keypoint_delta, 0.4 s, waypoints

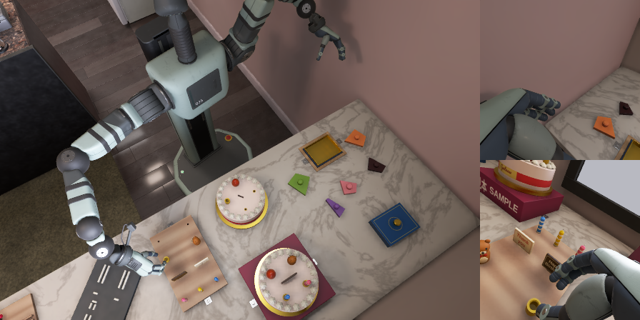R -325 1041 145, 32 91 28, 66 0 -75, 28, tips 12 19 104, 20 59 105, 5 60 105, -8 33 56. L 304 868 855, 1 65 -76, -98 -15 -14, 81, tips 13 10 103, 18 -89 104, 3 -89 105, -11 -90 102. Base. Camera 1133, -4 90 44, 100 5 0

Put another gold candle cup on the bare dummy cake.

R509547506497500505502501498t500501500i500500500m500499500r500500500 L500500500 B500500500
